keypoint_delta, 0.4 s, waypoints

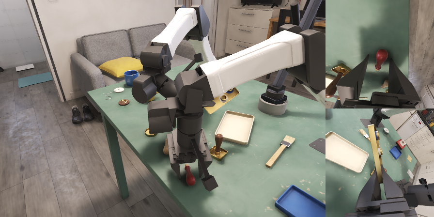R 129 311 546, 75 47 -46, -3 -67 -74, 8. L 50 437 387, -1 98 21, -100 1 -8, 52. Camera 450, -3 51 86, 100 5 0

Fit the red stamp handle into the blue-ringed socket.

R500500500500497496500504503 L497500500543500503457500496
